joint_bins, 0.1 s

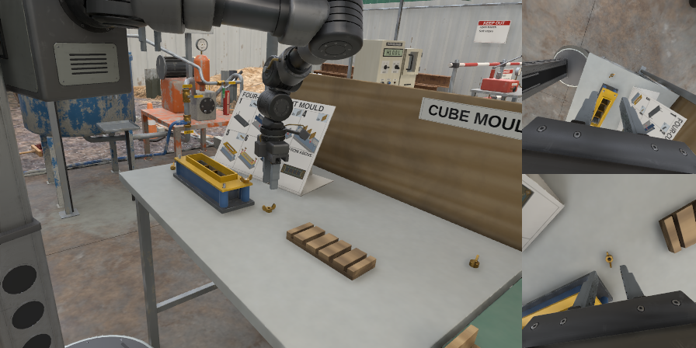R joints 85 47 -116 111 -63 -13 3, 434 -329 911, 0 1 -100, -52 -86 0, 40. L joints 141 21 -128 120 -53 33 -91, 447 178 1234, 0 0 -100, 100 -8 0, 40. Torso joints 855. Base. Camera -309 -849 1277, 75 56 -36, 61 -79 4

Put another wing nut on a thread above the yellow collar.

126 127 128 126 129 126 126 92 128 127 128 128 128 128 128 93 128 128 128 128
